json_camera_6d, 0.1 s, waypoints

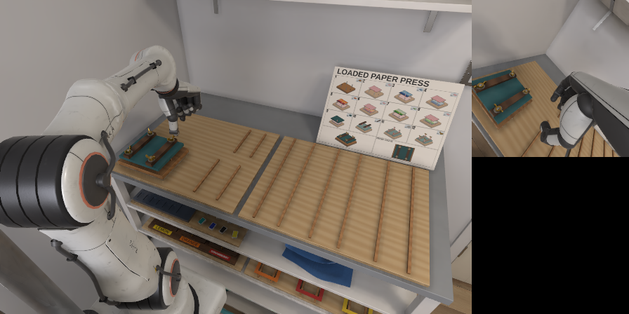R -184 -103 932, 5 75 66, 11 -66 74, 38, tips 21 26 166, 21 107 167, 9 62 105, -14 57 94, -30 55 85. Base. Camera 742, -5 -75 -66
{"arm": {"position": [-0.184, -0.103, 0.932], "rotation": [-0.992, -0.038, 0.118, 0.114, -0.660, 0.742], "gripper": 0.038, "thumb": [0.021, 0.026, 0.166], "index": [0.021, 0.107, 0.167], "middle": [0.009, 0.062, 0.105], "ring": [-0.014, 0.057, 0.094], "little": [-0.030, 0.055, 0.085]}, "base": [0.000, 0.000, 0.000]}

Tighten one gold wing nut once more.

{"done": true}
